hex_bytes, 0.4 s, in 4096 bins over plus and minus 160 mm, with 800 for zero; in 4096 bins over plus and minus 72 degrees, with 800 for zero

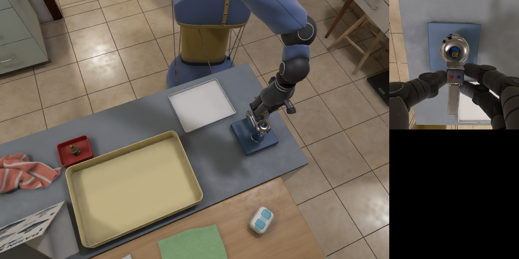R 286 873 486, -4 100 4, -93 -2 -37, 17, tips 0 -20 175, 15 22 177, -15 18 178. Camera 1872, 3 90 42, 100 -4 0

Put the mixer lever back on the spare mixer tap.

82C7FC7FE7FE7F8804FBE800800800800800800800800800
